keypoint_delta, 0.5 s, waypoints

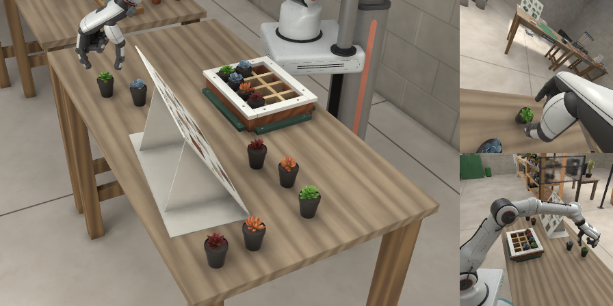R -363 806 1509, 0 100 0, -100 0 3, 42, tips 21 23 177, 21 110 178, 9 62 105, -14 57 94, -30 55 84. Base. Camera 914, 1 60 80, 100 -1 0

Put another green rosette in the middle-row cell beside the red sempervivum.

R501514499491501500508501500t500506500i500494500m500500500r500500500l500500500 B500500500
